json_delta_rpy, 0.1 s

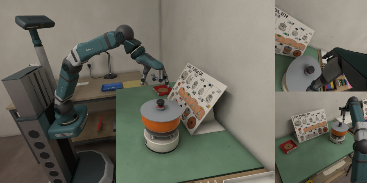R 616 -287 314, 0 0 -100, 88 -48 0, 72, tips 15 -12 123, 15 106 124, 6 43 74. Camera 519 -873 575, 3 90 -44, 99 -7 -8

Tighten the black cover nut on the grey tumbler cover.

{"arm": {"position": {"x": -13.2, "y": 6.0, "z": 9.8}, "grip": 0.74}}
